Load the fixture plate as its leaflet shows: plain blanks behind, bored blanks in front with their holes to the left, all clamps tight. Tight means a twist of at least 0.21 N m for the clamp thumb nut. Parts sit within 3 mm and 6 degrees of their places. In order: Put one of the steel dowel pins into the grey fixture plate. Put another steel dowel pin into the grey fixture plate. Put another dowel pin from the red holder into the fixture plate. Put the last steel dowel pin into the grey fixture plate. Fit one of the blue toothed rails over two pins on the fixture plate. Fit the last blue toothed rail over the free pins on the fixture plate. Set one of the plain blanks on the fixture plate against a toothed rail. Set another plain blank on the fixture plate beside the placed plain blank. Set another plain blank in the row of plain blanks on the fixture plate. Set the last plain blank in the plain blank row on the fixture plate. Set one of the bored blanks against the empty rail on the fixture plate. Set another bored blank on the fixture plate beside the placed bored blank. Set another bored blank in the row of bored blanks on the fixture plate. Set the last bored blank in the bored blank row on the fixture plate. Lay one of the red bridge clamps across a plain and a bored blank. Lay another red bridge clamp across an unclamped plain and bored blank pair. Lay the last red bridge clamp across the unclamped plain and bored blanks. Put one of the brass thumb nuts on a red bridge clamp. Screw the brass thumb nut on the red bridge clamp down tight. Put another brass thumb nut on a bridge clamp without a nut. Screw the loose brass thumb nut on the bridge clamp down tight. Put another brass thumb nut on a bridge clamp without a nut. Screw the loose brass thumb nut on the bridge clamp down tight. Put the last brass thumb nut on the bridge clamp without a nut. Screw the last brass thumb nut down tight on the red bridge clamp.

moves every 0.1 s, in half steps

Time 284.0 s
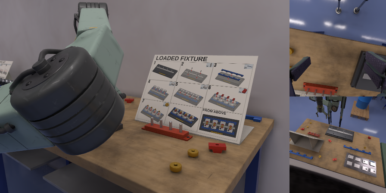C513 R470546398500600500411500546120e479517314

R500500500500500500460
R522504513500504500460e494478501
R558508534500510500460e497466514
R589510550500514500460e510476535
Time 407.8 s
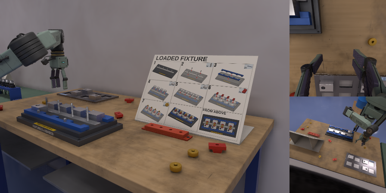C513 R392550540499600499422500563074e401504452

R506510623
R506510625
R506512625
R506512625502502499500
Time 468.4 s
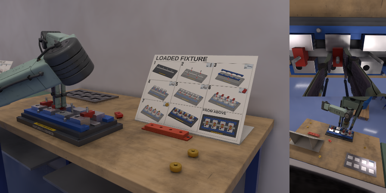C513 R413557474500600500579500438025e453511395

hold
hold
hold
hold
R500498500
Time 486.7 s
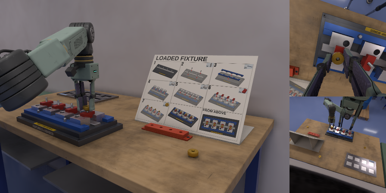C513 R449553446500600500408499538028e437518360

hold
R500502500500544500500
R500502500500590500500
R500502500500610500500e467442492
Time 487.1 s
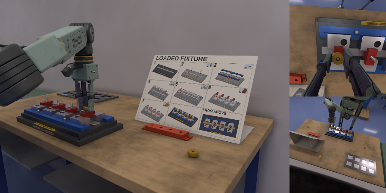C513 R449553446500600500424500565028e435514359

R500502502500610500500
R500502502500610500500e476458498
R500502502500610500500e485472503
R500502502500610500500e496490501
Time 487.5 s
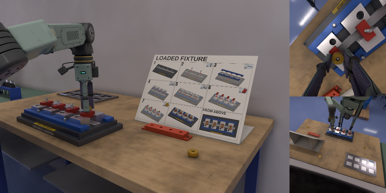C513 R449553446500600500486500599028e429504358

R501502502500608500500e504504501
R501502502500610500500e504506501
R501502502500610500500e503502503
R501502502500614500500e501500502
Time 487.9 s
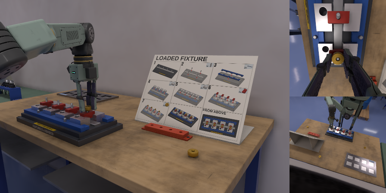C513 R449553446500600500562500578028e429504359

R501502502500610500500e501500502
R501502502500612500500e501500502
R501502502500612500500e502500500
R501502502500614500500e500498500
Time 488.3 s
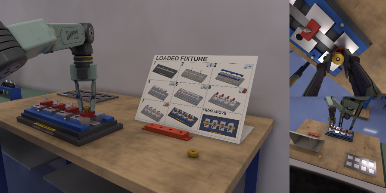C513 R449553446500600500600500509028e429504359

R502502500500612500500e502502500
R502502500500610500500e506510501
R502500500500610500500e500500500
R502500500500608500500e498496500
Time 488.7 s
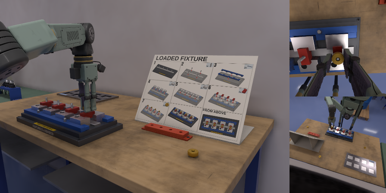C513 R449553446500600500567500426028e429504359

R502500500500612500500e504504501
R502500500500614500500e500500500
R502500500500612500500e498496500
R502500500500610500500e502504500
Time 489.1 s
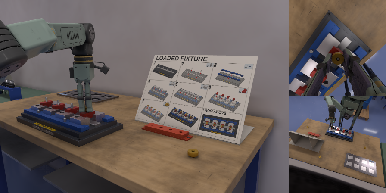C513 R449553446500600500502500400028e429504359

R502500500500612500500e506510499
R500500500500610500500e498498500
R500500500500612498500e498498500
R500500500500610500500e502504500
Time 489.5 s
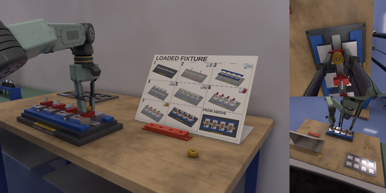C513 R449553446500600500421500438028e429504359

R500500500500602500500e500498502
R500500500500564500500
R500500500500526500500
hold
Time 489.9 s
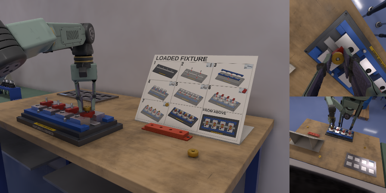C513 R449553446500600500402500482028e429503359

hold
R500500500500454500514
R500500500500408500510e534554506
R500500500500388500500e534556506
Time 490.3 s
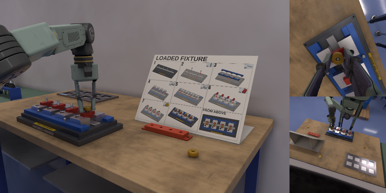C513 R449553446500600500412500452033e432509359

R500502500500390500500e518530504
R500502502500392500500e503504503
R500500500498388500500e505504503
R500500500500388500500e501500502
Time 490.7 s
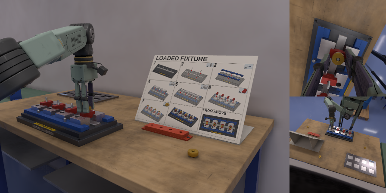C513 R449553446500600500464500407038e434513359

R500500500500388500500e496494499
R500500500500390500500e500500500
R500500500500390500500e500500500
R500500500500390500500e496494499
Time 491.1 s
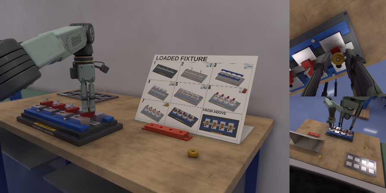C513 R449553446500600500544500410038e434512359

R500500500500388500500e500500500
R500500500500388500500e500500500
R500502500500390500500e502504500
R500500500500388500500e500500500
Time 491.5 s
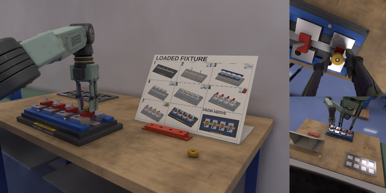C513 R449553446500600500598500480038e434512359

R500500500500390500500e496494499
R500500498500390500500e498500500
R500500500500390500500e502504500
R500500500500388500500e502502500
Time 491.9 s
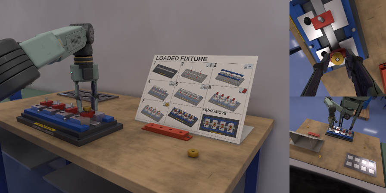C513 R449553446500600500581500558038e434513359

R500500500500390500500e500498500
R500502500500388500500e498498500
R500500500500388500500e498498500
R500500500500390500500e504508501
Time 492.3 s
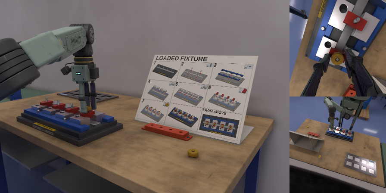C513 R449554446500600500513500599038e434512359

R500500500500390500500e502502500
R500500500500390500500e496492501
R500500500500390500462e501500502
R500500500500390500500
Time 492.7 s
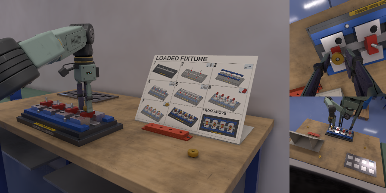C513 R449553446500600500437500578036e434513359

R500500500500396500500e524544510
R500502500500434500500
hold
hold
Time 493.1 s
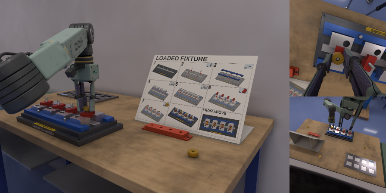C513 R449553446500600500408500539028e437519360

R500502500500500500500
hold
R500502500500508500500
R500502500500546500500
R500502500500586500500
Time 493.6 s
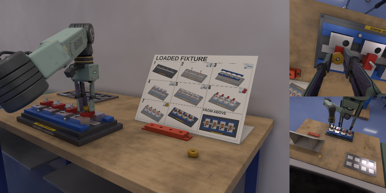C513 R449553446500600500410500543028e437517360

R500502502500608500500e467440490
R500502502500610500500
R500502502500612500500
R500502502500610500500e484472500
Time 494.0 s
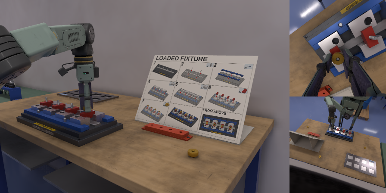C513 R449553446500600500476500597028e430505359

R500502502500610500500e498494501
R500502502500610500500e502500500
R500502502500610500500e502500500
R501502502500610500500e501500502
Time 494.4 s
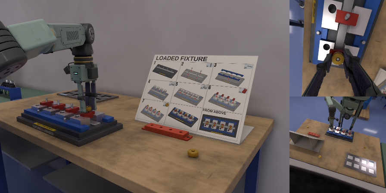C513 R449553446500600500554500584028e429504358

R501502502500610500500e500498502
R501502502500610500500e502502500
R501502502500610500500e502502500
R501502502500610500500e502502500
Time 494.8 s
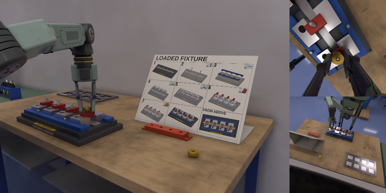C513 R449553446500600500598500519028e429504359

R501500502500612500500e502502500
R501500502500610500500e508510502
R501500502500610500500e500500500
R501500502500610498500e498496500
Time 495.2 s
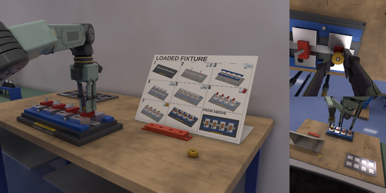C513 R449553446500600500581500441028e429504359

R502500500500612498500e504506501
R502500500500612500500e500500500
R502500500500612500500e498496501
R502500500500610498500e502504500
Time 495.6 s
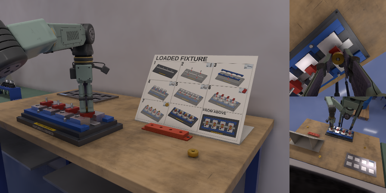C513 R449554446500600500512500401028e429504359

R502500500500610498500e506510499
R502500500500610500500e500498500
R502500500500612500500e500498500
R502500500500612500500e502504500
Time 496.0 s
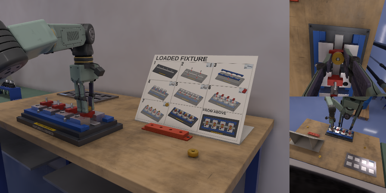C513 R449554446500600500445500417028e429504359

R500500500500612500500e498498500
R500500500500604500500e492488500
R500500500500564500500
hold
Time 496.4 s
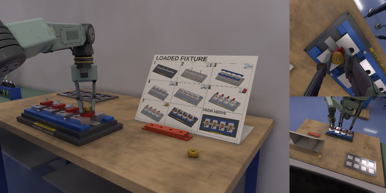C513 R449554446500600500402500478028e428503359

hold
R500500500500500500500
R500500500500492500514
R500500500500454500510
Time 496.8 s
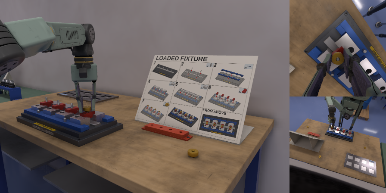C513 R449554446500600500402500480029e428503359

R500500500500414500500e532552503
R500500500500396500500
R500500500500390500500e519532505
R500500500500390500500e507510504
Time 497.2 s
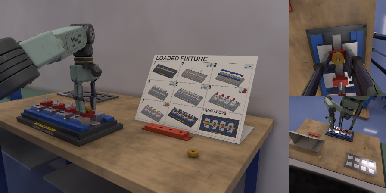C513 R449554446500600500438500421038e434512359

R500500500500390500500e503502503
R500500500500390500500e496492499
R500500500500388500500e500498500
R500500500500388500500e502502500
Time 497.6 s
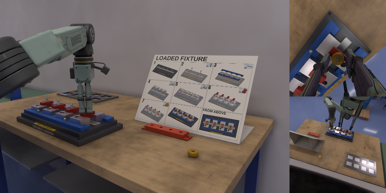C513 R449553446500600500515500401038e434512359

R500500500500390500500e500502500
R500500500500390498500e498498500
R500500500500390500500e498496500
R500500500500390500500e498496500
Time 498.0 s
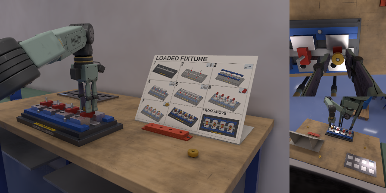C513 R449553446500600500576500435038e434512359

R500500500500390500500e504508501
R500500500500388500500e502504500
R500500500500388500500e496494499
R500500500500388500500e500500500
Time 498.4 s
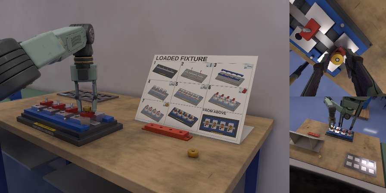C513 R449554446500600500598500521038e434512359

R500500500500390500500e500500500
R500500500500388500500e502504500
R500500500500390500500e500502500
R500500500500388500500e496494499
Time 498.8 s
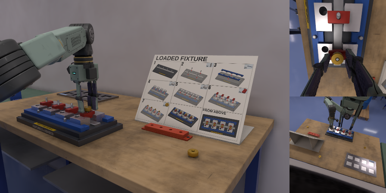C513 R449553446500600500552500585038e434513359

R500500500500388500500e500498502
R500500500500390500500e502502500
R500500500500390500500e502502500
R500500500500392500500e500500500
